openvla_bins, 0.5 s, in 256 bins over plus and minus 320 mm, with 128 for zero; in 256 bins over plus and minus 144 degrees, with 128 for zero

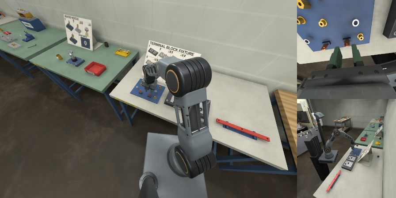R 7 -68 746, 0 55 83, 90 36 -24, 30. Base. Camera 671, 0 -56 -83

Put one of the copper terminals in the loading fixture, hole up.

128 137 138 128 128 128 80 128 128 128
